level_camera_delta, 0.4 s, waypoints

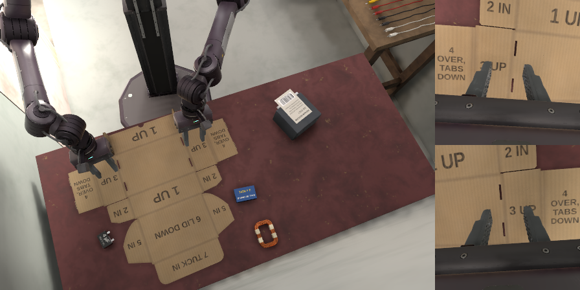R -311 1052 298, 24 93 -27, -92 12 -38, 44. L -39 1051 406, 2 93 -36, -92 -13 -37, 44. Base. Camera 1975, 3 94 35, 100 -3 0

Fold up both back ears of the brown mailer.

R505526390500501502500 L572526420500499498500 B500500500
